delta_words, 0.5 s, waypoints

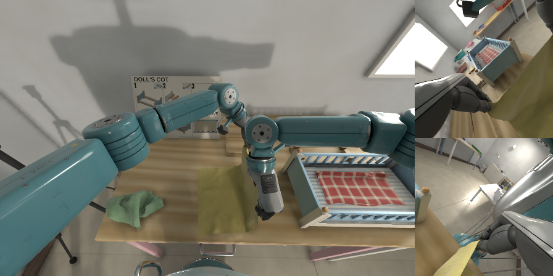R 146 456 150, 0 100 0, 14 0 -99, 0, tips 16 42 125, 21 51 126, 6 46 125. L 145 456 371, 0 100 0, -100 0 -1, 0, tips 15 -45 125, 22 -51 126, 5 -47 126. Base. Head 0 49. Camera 1420, 0 75 66, 100 0 0

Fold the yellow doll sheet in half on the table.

R right 2 down 1 near 1 tipaway 0 open 1t502530485i497479490m499491495 L right 0 tipaway 0t506461479i496527486m501513492 B499500500 E497499
